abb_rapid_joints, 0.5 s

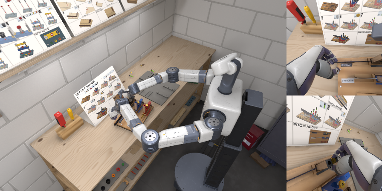R joints 79 3 -84 54 42 -96 103, 699 -61 92, 1 0 -100, 60 -80 0, 10, tips 15 29 124, 15 64 125, 6 43 74, -10 40 66, -22 39 59. L joints 86 36 -87 76 76 -62 67, 690 154 147, -13 -40 -91, -94 -25 24, 18, tips 15 -31 124, 21 -64 125, 4 -63 125, -12 -64 122, -27 -66 110. Torso joints 728. Base. Camera 172 970 1253, 26 -67 -70, -93 -36 -1
T_ROB_R: MoveAbsJ [78.8,3.1,-84.1,54.0,41.8,-95.8,102.6], vmax, fine, tool0;
T_ROB_R: g_MoveTo 9.9;
T_ROB_R: Set_thumb [15.2,29.0,124.2];
T_ROB_R: Set_index [15.1,64.3,125.2];
T_ROB_R: Set_middle [6.2,43.4,74.5];
T_ROB_R: Set_ring [-9.9,40.1,66.0];
T_ROB_R: Set_little [-21.5,39.2,59.4];
T_ROB_L: MoveAbsJ [85.9,36.1,-87.4,76.5,75.7,-62.1,67.2], vmax, fine, tool0;
T_ROB_L: g_MoveTo 17.9;
T_ROB_L: Set_thumb [14.8,-30.6,124.2];
T_ROB_L: Set_index [20.8,-63.6,125.4];
T_ROB_L: Set_middle [3.6,-63.4,125.1];
T_ROB_L: Set_ring [-12.2,-63.6,121.9];
T_ROB_L: Set_little [-27.2,-65.8,109.7];
Set_torso [728.4];
Set_base [0.0,0.0,0.0];

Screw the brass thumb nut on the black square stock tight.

T_ROB_R: MoveAbsJ [78.8,18.0,-86.2,73.2,45.4,-71.8,69.4], vmax, fine, tool0;
T_ROB_R: g_MoveTo 14.5;
T_ROB_R: Set_thumb [15.8,26.0,124.2];
T_ROB_R: Set_index [14.9,67.5,125.2];
T_ROB_R: Set_middle [6.4,43.3,73.6];
T_ROB_R: Set_ring [-10.0,40.1,66.2];
T_ROB_R: Set_little [-21.1,39.1,59.3];
T_ROB_L: MoveAbsJ [85.9,36.2,-87.4,76.4,75.8,-62.0,67.0], vmax, fine, tool0;
T_ROB_L: g_MoveTo 18.3;
T_ROB_L: Set_index [20.8,-64.4,125.1];
T_ROB_L: Set_little [-27.2,-66.0,109.8];
Set_base [0.0,-0.1,0.0];
